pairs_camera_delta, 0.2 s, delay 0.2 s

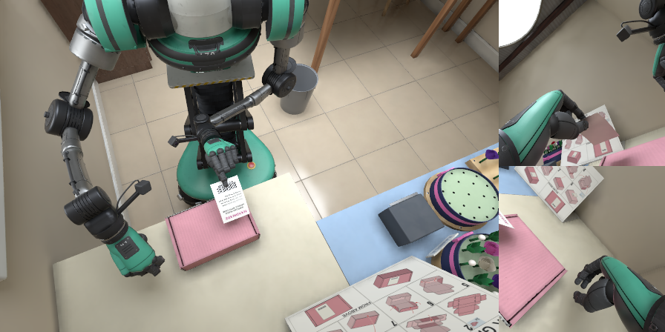R -239 226 680, -1 43 90, 63 70 -33, 11, tips 15 34 124, 24 60 126, 6 60 125, -10 40 66, -21 39 60. L -65 44 725, 34 93 -10, -24 19 95, 0, tips 15 -44 124, 16 -54 125, 6 -46 63, -10 -43 56, -22 -42 51. Base. Camera 1605, 1 -43 -90

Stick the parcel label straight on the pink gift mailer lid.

R: position x=+0 y=+0 z=+0 thumb thumb_x=+0 thumb_y=+0 thumb_z=+1 index index_x=-1 index_y=-1 index_z=-1 middle middle_x=+0 middle_y=+0 middle_z=+0 ring ring_x=-1 ring_y=+0 ring_z=-1 little little_x=+0 little_y=+0 little_z=+0 | L: position x=-82 y=+28 z=-6 rotation rx=-0.5 ry=-1.0 rz=+0.6 thumb thumb_x=+2 thumb_y=-10 thumb_z=-4 index index_x=+2 index_y=+12 index_z=-4 middle middle_x=+0 middle_y=+0 middle_z=+0 ring ring_x=+0 ring_y=+1 ring_z=+0 little little_x=+1 little_y=+0 little_z=+0 | base forward=+0 left=+0 turn_left=+0.0
